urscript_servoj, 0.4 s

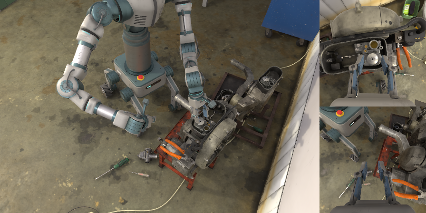R joints 61 54 -59 91 -74 81 -105, 457 -228 524, -34 59 -73, 80 60 11, 29. L joints 55 -12 -34 81 -6 -97 36, 626 -39 566, 40 2 -92, 3 -100 -1, 47. Torso joints 101. Base. Camera 1030 -596 1575, -47 35 -81, 60 80 0
servoj([1.0702, 0.9364, -1.0217, 1.5848, -1.2984, 1.4150, -1.8380]) # right
rq_move(177) # right
servoj([0.9607, -0.2153, -0.5921, 1.4198, -0.0983, -1.6942, 0.6352]) # left
rq_move(131) # left
set_torso([0.101])
set_base([0.000, 0.000, 0.0000])

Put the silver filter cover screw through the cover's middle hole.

servoj([1.0716, 0.9372, -1.0211, 1.5868, -1.2983, 1.4155, -1.8363]) # right
servoj([1.0168, -0.1484, -0.6889, 1.4163, 0.0145, -1.6976, 0.7282]) # left
set_base([0.000, 0.000, -0.0001])
